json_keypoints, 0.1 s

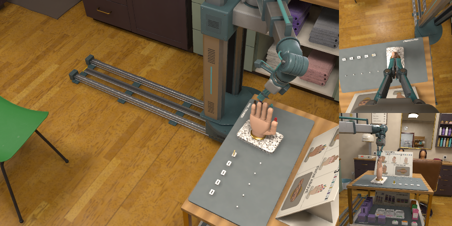R 312 -559 1028, -42 4 -91, 9 100 0, 1. Base. Camera 652 -1618 2165, -40 53 -75, 84 53 -7
{"arm": {"points": [362.2, -564.2, 1136.8, 310.7, -570.0, 1028.1, 312.6, -549.0, 1028.1]}, "base": [0.0, 0.0, 0.000]}

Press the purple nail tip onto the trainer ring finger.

{"arm": {"points": [362.1, -564.2, 1129.8, 310.8, -569.4, 1021.0, 312.6, -549.5, 1021.0]}, "base": [-0.1, 0.0, 0.000]}
